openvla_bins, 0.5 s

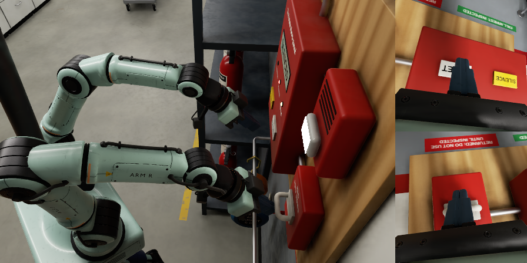R 163 175 674, 73 46 51, -3 -71 70, 0. L 153 -17 808, 73 46 50, -3 -71 70, 0. Camera 1738, -3 -70 -71

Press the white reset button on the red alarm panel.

70 115 106 127 127 129 254 151 132 128 128 128 128 0
